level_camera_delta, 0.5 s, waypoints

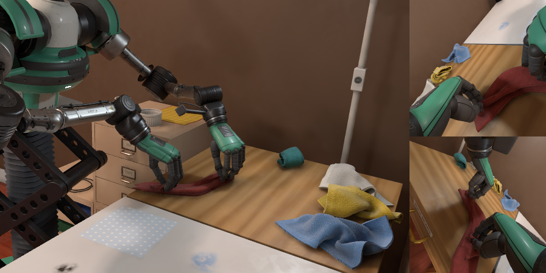R -69 473 984, 6 100 0, 100 -6 -5, 0, tips 16 44 122, 21 58 125, 4 55 124, -12 53 121, -28 54 109. L 77 472 1052, 1 100 0, -58 0 81, 0, tips 16 -44 122, 22 -58 125, 4 -55 124, -12 -52 122, -28 -54 109. Base. Camera 670, 2 33 94, 100 -7 0

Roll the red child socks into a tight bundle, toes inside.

R493500499500500500504t499492502i500501500m500505501r500507500l500507500 L497501502500500500505t499508502i499499499m500495501r500493500l500493500 B500500500
